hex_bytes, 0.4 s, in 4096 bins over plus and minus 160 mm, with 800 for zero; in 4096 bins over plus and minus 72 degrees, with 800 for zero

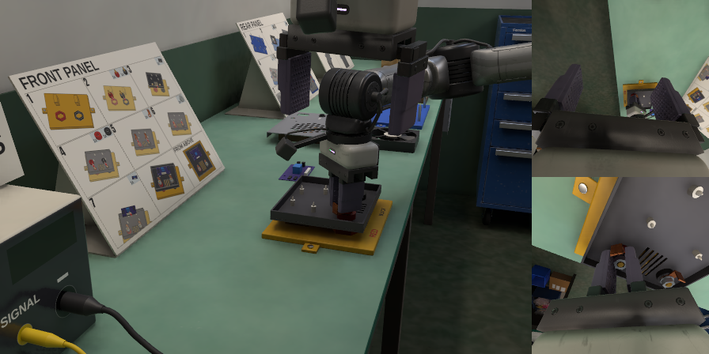R 128 350 847, 1 100 0, -38 0 93, 16. L 72 116 501, -1 100 5, -84 -4 55, 94. Camera 410, 0 34 94, 100 0 0

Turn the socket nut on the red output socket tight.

7EF82780380380BD55E71800800800800800800000
